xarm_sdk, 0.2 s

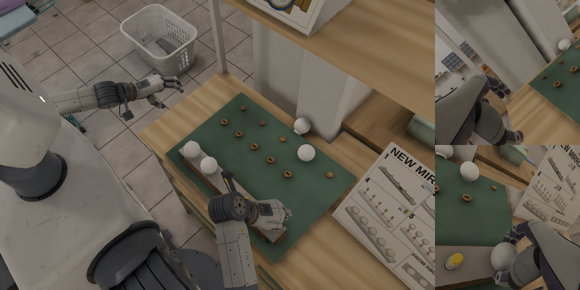R 374 -165 80, 0 0 -100, 86 -50 0, 51, tips 16 12 124, 24 78 125, 6 79 125, -10 43 56, -22 42 51. L 437 354 136, 45 -11 -88, -86 20 -47, 71, tips 15 -4 124, 23 -90 125, 6 -90 125, -10 -40 66, -21 -39 60. Base. Camera 135 -373 1022, 27 45 -85, 74 -67 -12
right.set_servo_cartesian([374.0, -164.5, 79.7, 179.9, 0.2, 59.8])
right.set_gripper_position(455)
right.move_thumb(15.9, 12.2, 124.4)
right.move_index(23.8, 78.2, 125.3)
right.move_middle(6.2, 78.9, 125.2)
right.move_ring(-9.9, 43.2, 55.8)
right.move_little(-21.8, 41.9, 50.8)
left.set_servo_cartesian([437.2, 353.5, 135.8, -152.2, 0.1, -103.2])
left.set_gripper_position(629)
left.move_thumb(14.8, -3.6, 123.8)
left.move_index(23.4, -89.6, 125.5)
left.move_middle(6.0, -89.9, 124.9)
left.move_ring(-9.5, -39.9, 66.0)
left.move_little(-20.9, -38.8, 59.9)
base.move(0.0, 0.0, 0.0)

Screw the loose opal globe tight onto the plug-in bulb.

right.set_servo_cartesian([374.4, -164.4, 79.6, 180.0, -0.1, 83.7])
right.set_gripper_position(544)
right.move_thumb(15.4, 7.1, 124.4)
right.move_index(23.8, 84.5, 125.3)
right.move_middle(6.2, 83.3, 125.1)
right.move_ring(-9.9, 41.7, 59.8)
right.move_little(-21.3, 40.4, 53.8)
left.set_servo_cartesian([437.3, 352.8, 136.1, -152.2, 0.1, -103.2])
left.set_gripper_position(633)
left.move_thumb(14.7, -2.9, 124.1)
left.move_ring(-9.5, -39.9, 65.8)
left.move_little(-20.7, -38.8, 59.9)
base.move(0.0, 0.1, 0.0)
